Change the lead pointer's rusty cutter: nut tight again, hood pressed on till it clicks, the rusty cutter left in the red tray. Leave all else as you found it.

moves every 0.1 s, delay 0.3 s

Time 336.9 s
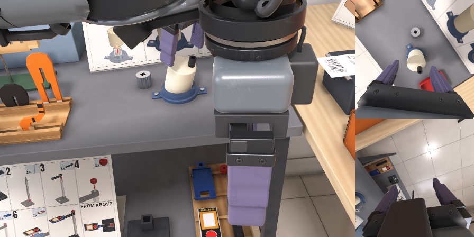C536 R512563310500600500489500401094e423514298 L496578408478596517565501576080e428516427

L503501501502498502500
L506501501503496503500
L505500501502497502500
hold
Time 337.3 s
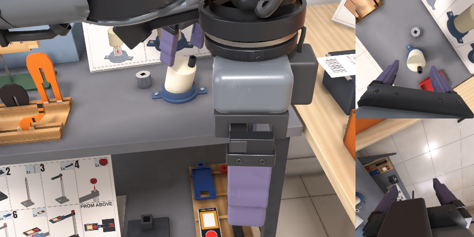C536 R512562310500600500489500401094e423514298 L496578408478596517565501576080e430515428

hold
hold
L498507501
L495515503501500499500
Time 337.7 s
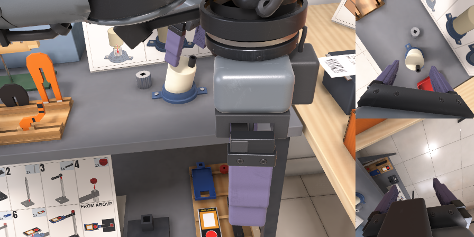C536 R512562310500600500489500401094e423514298 L498579408475595520562500579080e433514426

L492523505
L491526506
L493524505
L495519503
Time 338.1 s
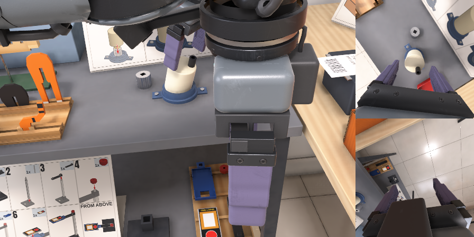C536 R512562310500600500489500401094e423514298 L497582409475595520562499579080e432515425

L497511502
L499506502
hold
hold
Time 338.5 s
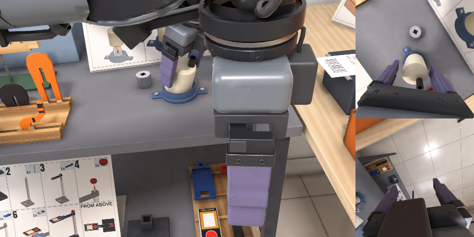C536 R512562310500600500489500401094e423514298 L494592411475595520562499579080e428517420

L500499499500501500460
L500500500500500500460
L500500500500500500460
hold
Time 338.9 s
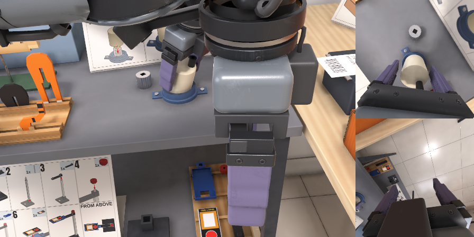C536 R512562310500600500489500401094e423514298 L494594411476595520562499579080e428517419

L500500500500500500460
L499500500500500500490
L499500500500500500490
L500501500500500500490
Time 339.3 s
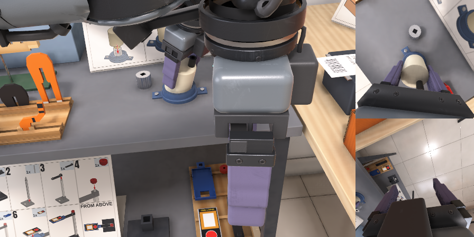C536 R512562310500600500489500401094e423514298 L494594411476595520562499578058e428517419

hold
hold
hold
hold
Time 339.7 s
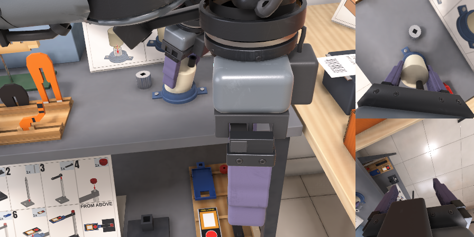C536 R512562310500600500489500401094e423514298 L494594411476595520562499578058e428517419

hold
L499498500497500496500
L499495500493500491500
L498491501491500488500
L498488502490500488500
L499484502491500489500
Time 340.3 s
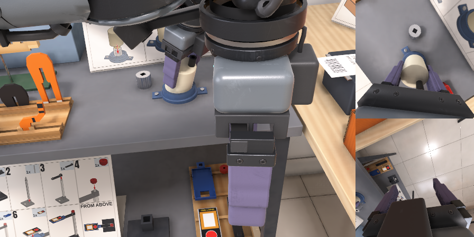C536 R512562310500600500489500401094e423514298 L494594411477595520562499578058e426517419

L499481502494501491500
L497477499497508495500
L493476492499515498500
L482483479500519500500
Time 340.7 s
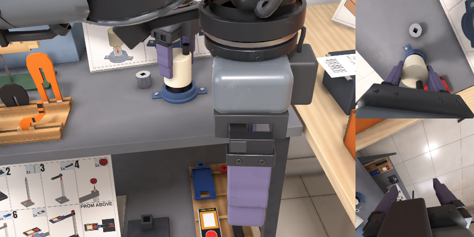C536 R512562310500600500489500401094e423514298 L493588412495600503562501578058e411520415

L471494466500519501500e480500513
L467508461499519500500e478499502
L471520465499519500500e477499490
L481532476500518500500
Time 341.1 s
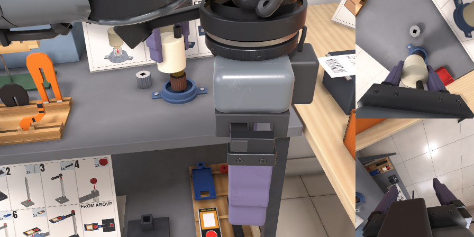C536 R512562311500600500489500401094e423514298 L489578408500600501576499564058e404520421

L490540488500518500500
L495534494499514500500
L498524498500508500500
L500512501
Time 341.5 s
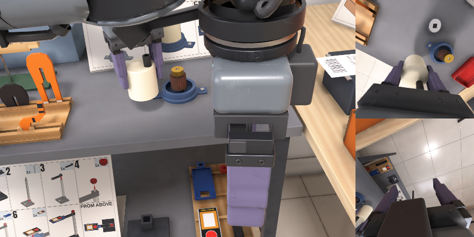C536 R512563310500600500489500401094e423514298 L476587394500600501592500540058e394520418

L501503501500501499500
hold
hold
L500501500500500500522
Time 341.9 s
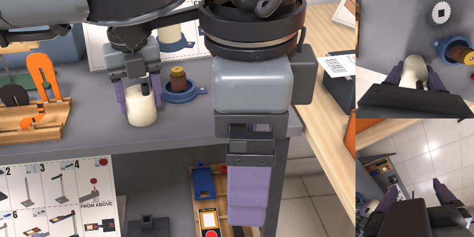C536 R512562310500600500489500401094e423514298 L475598392500600500597500526058e392520411

hold
hold
hold
hold
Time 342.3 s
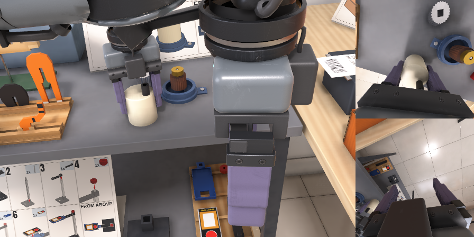C536 R512563310500600500489500401094e423514298 L475598392500600501597500525057e392520411

hold
L500498500
L500488501500504500500
L500477501500509500500
L501470501500514500500
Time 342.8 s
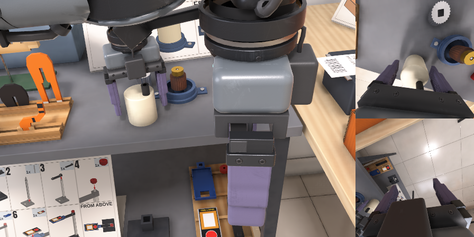C536 R512562310500600500489500401094e423514298 L475598392500600500597500525079e392520410

L502467502500517501500
L510471512500518501500
L521479523500518500460
L529490532500518500460
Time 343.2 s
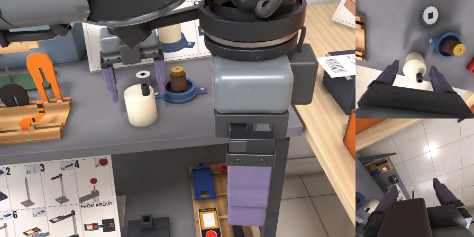C536 R512562310500600500489500401094e423514298 L475589393500600500599499513079e391520418

L532500536500518500460
L529514532499518500462
L521525524500518500500
L510527512500515500500
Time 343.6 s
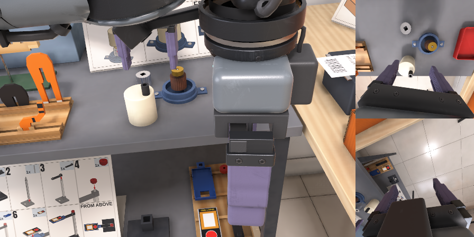C536 R512562310500600500489500401094e423514298 L483580402500600501599500484075e396520421

L503522504500514499500
L500512501501525499500
L500504500501539500500
L500501501500545500500
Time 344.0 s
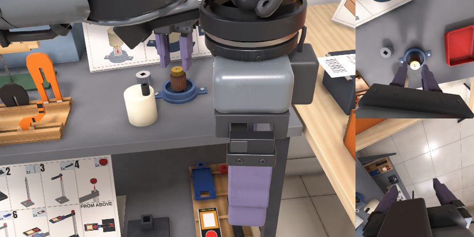C536 R512562310500600500489500401094e423514298 L493588412499600500591500459037e404521415

L500500500499545500500
L500500499499545500500
L501500500500545500500
L501499500500545499500e511498516
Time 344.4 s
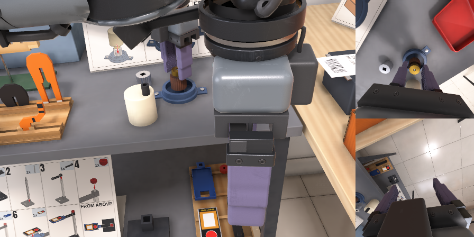C536 R512562310500600500489500401094e423514298 L493592412500600501557501418037e404521417

L500499500500542500500e516497520
L499500501500525501500
L500500500499508500500
hold
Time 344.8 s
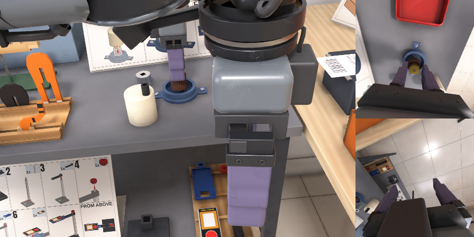C536 R512562310500600500489500401094e423514298 L493592411501600500490500400037e407520422

L499501500499499500462
L500500500
hold
hold
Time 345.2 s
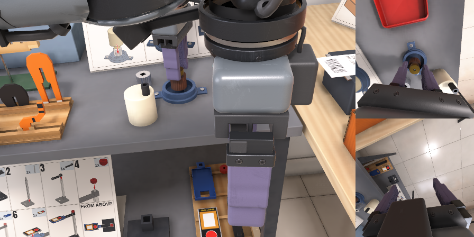C536 R512563310500600500489500401094e423514298 L493591412501600500468500405037e410520425

hold
hold
hold
hold
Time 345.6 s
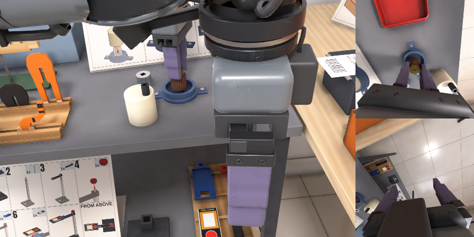C536 R512562310500600500489500401094e423514298 L493592412501600500469500405024e410520425

L500500500500478500500
L501500500500455501500
L501500500500447501500
L501500500500446500500
L501500500500447500500
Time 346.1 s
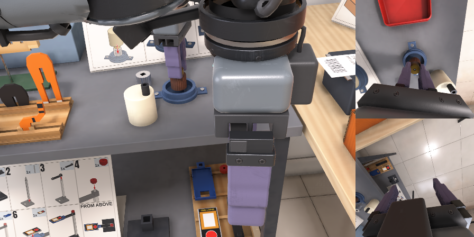C536 R512562310500600500489500401094e423514298 L493592412501600500473500404023e409520424

L501500500500447500500
L501500500500447500500
L501500500500447500500
L501500500500447500500
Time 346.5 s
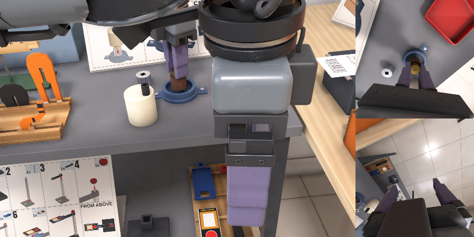C536 R512563310500600500489500401094e423514298 L493591412500600500559500419023e406520420

L501500500500447500500
L501500500500447500500
L501500500500447500500
L500500500500447500500
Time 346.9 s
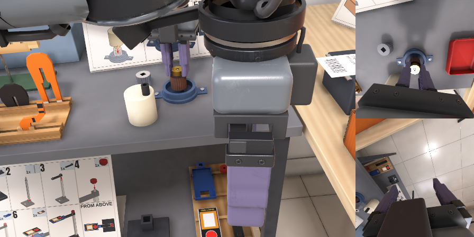C536 R512563310500600500489500401094e423514298 L493591412500600500599500488023e404520417

L500500500500447500500
L500500500500446500500e510499488
L500500501500446500500
L500500500500447500500
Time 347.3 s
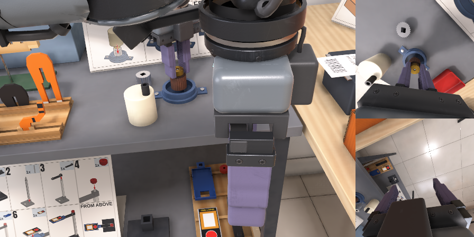C536 R512562310500600500489500401094e423514298 L493591412500600500583500556023e405520414

L500500500500447500500
L500500500500447500500
L500500500500447500500
L499500500500447500500e512496481
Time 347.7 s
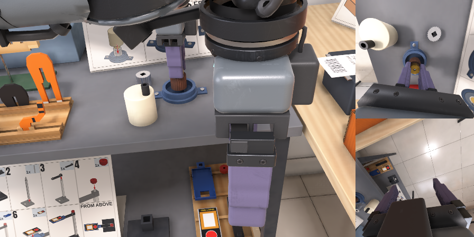C536 R512562310500600500489500401094e423514298 L493591412500600500505500600023e409520408

L499500500500447500500e506498489
L499500500500448500500e501499497
L499500500500447500500e499500499
L499500500500447500500e498500500
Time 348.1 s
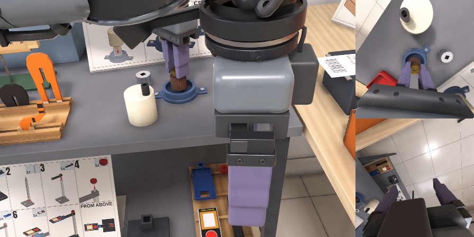C536 R512562310500600500489500401094e423514298 L493591412500600500438500579023e415518401

L499500500500448500500e498501500
L499500499500447500500e499501500
L499500499500447500500e499501500
L499500499500448500500e499500500
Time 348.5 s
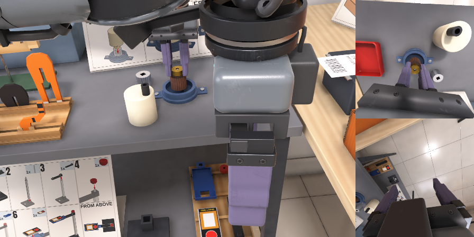C536 R512562310500600500489500401094e423514298 L493591412500600500400500498023e415518400

L500500499500448500500e499500500
L500500499500447500500e501499498
L500500499500451500512e501499497
L500500499500470500500
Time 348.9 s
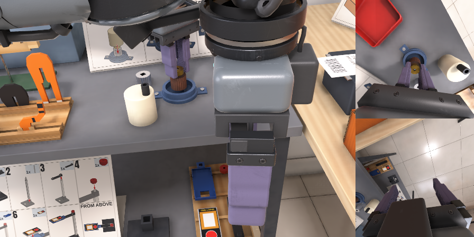C536 R512562310500600500489500401094e423514298 L493591412500600500433500426023e415518400

L500500499500490500500
hold
hold
hold
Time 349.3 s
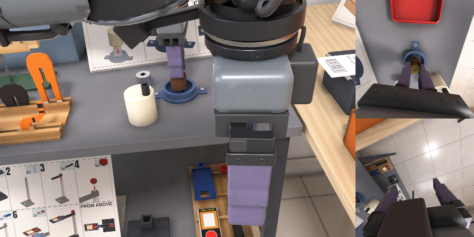C536 R512562310500600500489500401094e423514298 L493591412500600500493500400023e415518398

L500500501
hold
hold
hold
L500500500500523500500e491504513
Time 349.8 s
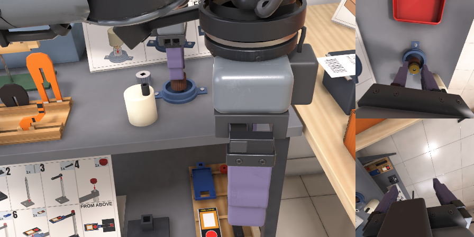C536 R512562310500600500489500401094e423514298 L493591412500600500494500400035e415518398

L501500500500547500500
L499501502500554500500
L500500500500554500500
L500500499500554500500
L500500500500553500500
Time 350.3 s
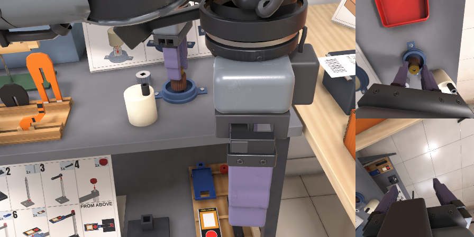C536 R512562310500600500489500401094e423514298 L493591412500600500460500408035e413519404

L500500500499553500500
L500500500499554500500
L500499500499554499500
L500500501499553500500
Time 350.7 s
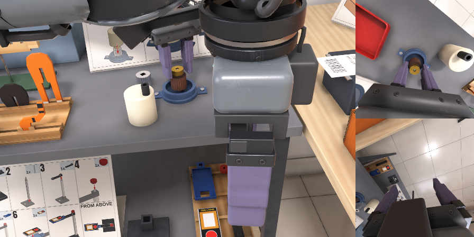C536 R512562310500600500489500401094e423514298 L493591412500600501405500469035e408520411

L500500501500553500500
L501500500500554500500
L500500500500553500500
L500500500499553500500
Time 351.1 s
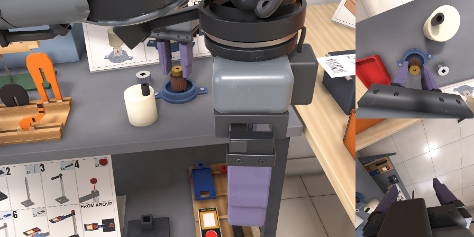C536 R512563310500600500489500401094e423514298 L493591412500600500413500550035e405520414

L500500500499554500500
L500500500500553500500
L500500500500553500500
L500500500500554500500
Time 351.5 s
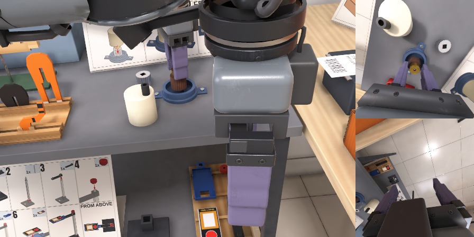C536 R512562310500600500489500401094e423514298 L493591412500600500469500595035e405520418

L501500500500554500500e512499512
L500500500500553500500
L500500500500553501500
L500500500500553501500
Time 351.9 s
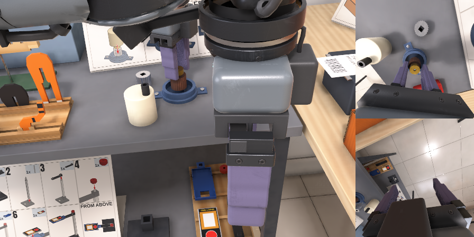C536 R512562310500600500489500401094e423514298 L493591412500600500550500587035e407520421

L500500500499554500500
L500500500499554500500
L500500500500553501500
L501500500500553501500
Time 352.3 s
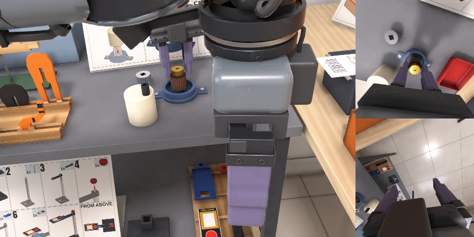C536 R512562310500600500489500401094e423514298 L493591412500600501598500521035e413519428

L501500500500553500500
L500500500500553500500e515487525
L499500500499554500500
L500500499499550500500
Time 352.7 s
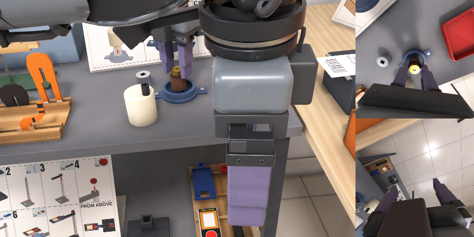C536 R512562310500600500489500401094e423514298 L493591412500600501581500441035e422515439

L500499500500530500500
hold
hold
L500501500500500500465
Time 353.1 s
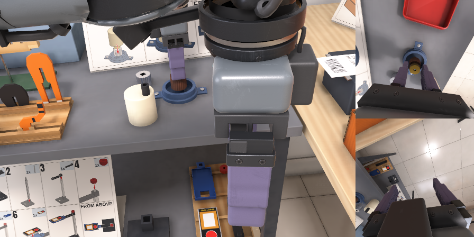C536 R512562310500600500489500401094e423514298 L493591412501600500503500400035e429509450

hold
hold
hold
hold
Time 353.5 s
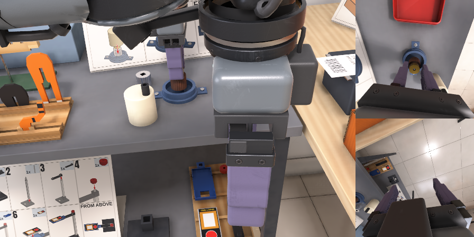C536 R512563310500600500489500401094e423514298 L493591412501600500494500400035e430509451

hold
hold
hold
hold
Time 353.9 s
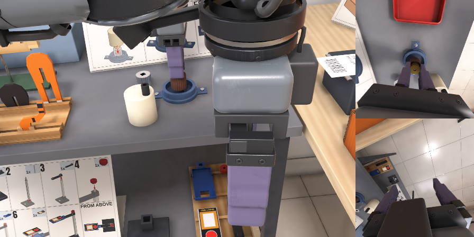C536 R512562310500600500489500401094e423514298 L493591412501600500494500400023e430509451

hold
L501499500499476500500e493508489
L501499500499453500500
L501499500500446500500
L501499499500446500500e484512475
L501499500500446500500
L501499500499446500500
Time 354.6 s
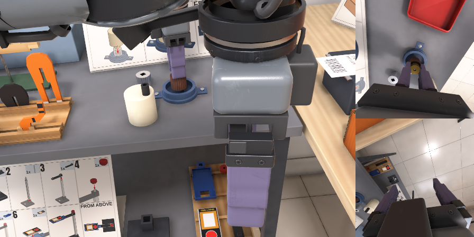C536 R512563310500600500489500401094e423514298 L493591412500600500519500402023e427512447

L501499500500446500500e482511471
L500499500500446500500
L500499500500446500500
L500499500500446500500
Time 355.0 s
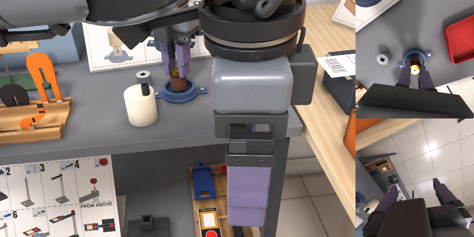C536 R512562310500600500489500401094e423514298 L493591412500600500591500458023e419517436

L500499500500446500500
L500499500500447500500
L500499500500446500500
L500499500500446499500
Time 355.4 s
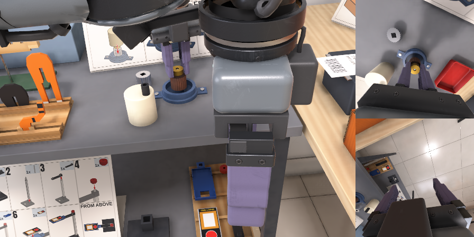C536 R512562310500600500489500401094e423514298 L493591412500600501592500539023e412520426

L500499500500447499500
L500499500500447500500
L500499500500446500500
L500499500500446500500
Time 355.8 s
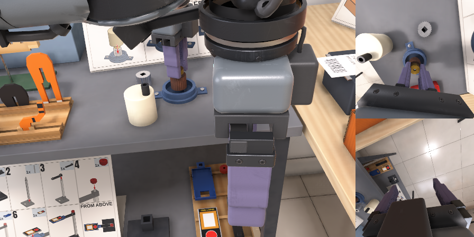C536 R512562310500600500489500401094e423514298 L493591412500600500532500595023e406520420

L500499500500446500500
L500499500500446500500
L500500500500447500500
L500500500500447500500
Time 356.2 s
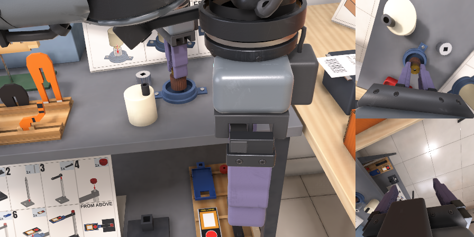C536 R512562310500600500489500401094e423514298 L493591412500600500451500587023e404520417

L500500500500446500500
L500500500500446500500
L500500500500446500500
L500500500500447500500
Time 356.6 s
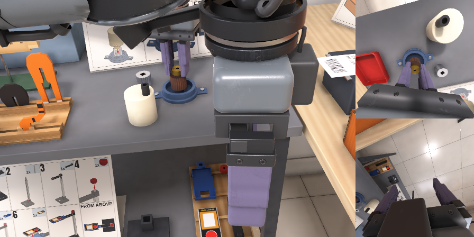C536 R512562310500600500489500401094e423514298 L493591412500600500403500523023e405520413

L500500500500447500500
L500500501500446500500e512498487
L501500501500446500500
L500500501500450500512
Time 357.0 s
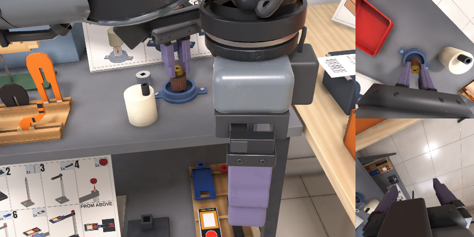C536 R512562310500600500489500401094e423514298 L493591412500600500418500443023e409520408

L500500500500470500500
L500500500500490500500
hold
hold
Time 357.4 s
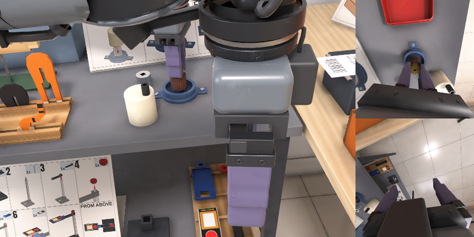C536 R512562310500600500489500401094e423514298 L493591412500600500477500403023e414518401

hold
hold
L501500501500524500500
L501500501500547500500
L499500501500554500500
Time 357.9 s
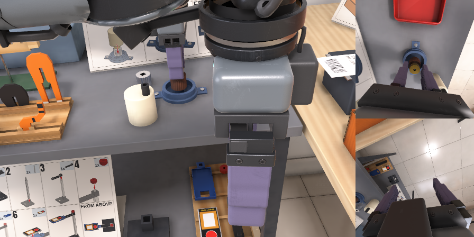C536 R512562310500600500489500401094e423514298 L493591412500600500495500400035e415518399

L499499499500554500500
L500499499500554500500
L500500500499554500500
L500500500499553500500
